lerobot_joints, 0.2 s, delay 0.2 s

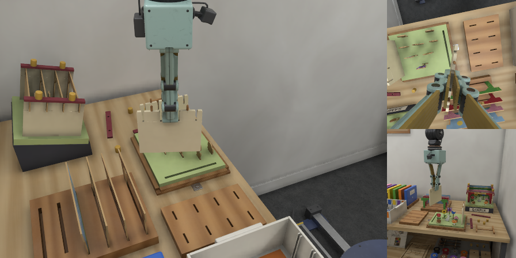R joints 26 42 107 1 31 -7, 713 -326 223, 2 0 -100, 32 95 0, 5. Torso joints 237. Base. Camera 921 273 639, -32 -74 -59, -92 40 1
{"j1.pos": 25.6, "j2.pos": 41.9, "j3.pos": 106.6, "j4.pos": 0.6, "j5.pos": 30.7, "j6.pos": -7.2, "grip.pos": 3, "t1.pos": 237.0, "forward.pos": 0.0, "left.pos": 0.0, "turn_left.pos": 0.0}

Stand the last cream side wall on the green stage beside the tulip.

{"j1.pos": 27.8, "j2.pos": 44.2, "j3.pos": 112.0, "j4.pos": -0.2, "j5.pos": 24.3, "j6.pos": -24.8, "grip.pos": 0, "t1.pos": 236.9, "forward.pos": 0.0, "left.pos": 0.1, "turn_left.pos": 0.0}
